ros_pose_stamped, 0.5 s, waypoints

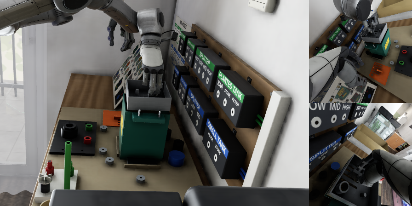R 688 -8 245, 3 6 -100, -1 -100 -6, 7, tips 17 38 134, 26 61 135, 7 61 135, -11 46 60. L 573 271 316, -7 5 -100, -82 57 9, 42, tips 14 -21 134, 26 -79 135, 7 -80 136, -11 -43 71. Base. Camera 516 -941 623, 18 90 -40, 98 -13 14
right_pose: {position: {x: 0.6875, y: -0.0082, z: 0.2454}, orientation: {x: -0.999, y: 0.003, z: -0.015, w: 0.029}}
right_gripper: {position: 0.0069}
right_thumb: {thumb_x: 0.0165, thumb_y: 0.0380, thumb_z: 0.1337}
right_index: {index_x: 0.0257, index_y: 0.0609, index_z: 0.1351}
right_middle: {middle_x: 0.0068, middle_y: 0.0612, middle_z: 0.1348}
right_ring: {ring_x: -0.0111, ring_y: 0.0463, ring_z: 0.0604}
left_pose: {position: {x: 0.5725, y: 0.2710, z: 0.3157}, orientation: {x: 0.462, y: -0.886, z: -0.040, w: 0.021}}
left_gripper: {position: 0.0419}
left_thumb: {thumb_x: 0.0138, thumb_y: -0.0215, thumb_z: 0.1342}
left_index: {index_x: 0.0260, index_y: -0.0794, index_z: 0.1352}
left_middle: {middle_x: 0.0066, middle_y: -0.0797, middle_z: 0.1357}
left_ring: {ring_x: -0.0107, ring_y: -0.0431, ring_z: 0.0713}
base: {forward: 0.0000, left: 0.0000, turn_left: 0.000}

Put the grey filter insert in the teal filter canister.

right_pose: {position: {x: 0.6830, y: -0.0130, z: 0.2334}, orientation: {x: -0.999, y: 0.003, z: -0.015, w: 0.033}}
right_gripper: {position: 0.0000}
right_thumb: {thumb_x: 0.0155, thumb_y: 0.0558, thumb_z: 0.1273}
right_index: {index_x: 0.0236, index_y: 0.0512, index_z: 0.1316}
right_middle: {middle_x: 0.0068, middle_y: 0.0532, middle_z: 0.1318}
right_ring: {ring_x: -0.0111, ring_y: 0.0458, ring_z: 0.0606}
left_pose: {position: {x: 0.5722, y: 0.2704, z: 0.3161}, orientation: {x: 0.462, y: -0.886, z: -0.040, w: 0.021}}
left_gripper: {position: 0.0416}
left_thumb: {thumb_x: 0.0136, thumb_y: -0.0213, thumb_z: 0.1341}
left_index: {index_x: 0.0260, index_y: -0.0792, index_z: 0.1352}
left_middle: {middle_x: 0.0066, middle_y: -0.0798, middle_z: 0.1357}
left_ring: {ring_x: -0.0107, ring_y: -0.0430, ring_z: 0.0713}
base: {forward: -0.0001, left: 0.0000, turn_left: 0.000}
